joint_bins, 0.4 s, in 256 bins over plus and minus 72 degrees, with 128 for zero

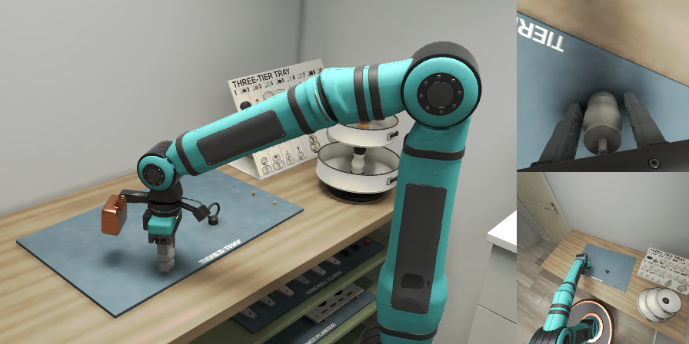R joints -73 -4 124 0 60 -12, 206 478 778, 0 -1 -100, -100 9 0, 47. Camera -835 310 1497, 90 -2 -43, 0 -100 4

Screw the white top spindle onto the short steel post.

128 128 128 128 128 128 0
